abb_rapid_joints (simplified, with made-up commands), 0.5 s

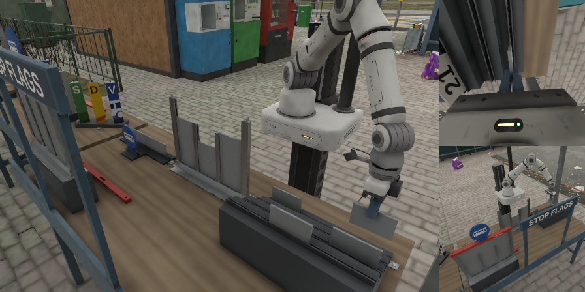R joints -50 43 101 1 33 -39, 413 430 884, 2 4 -100, -100 2 -2, 5. Torso joints 553. Base. Camera 1111 521 1415, -64 -60 -48, -67 74 -3
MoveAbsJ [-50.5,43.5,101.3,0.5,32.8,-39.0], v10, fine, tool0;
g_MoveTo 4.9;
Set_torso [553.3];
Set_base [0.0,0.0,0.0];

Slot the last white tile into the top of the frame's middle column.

MoveAbsJ [-48.4,25.7,115.3,0.5,18.8,-41.1], v300, fine, tool0;
g_MoveTo 0.0;
Set_base [0.1,0.0,0.0];
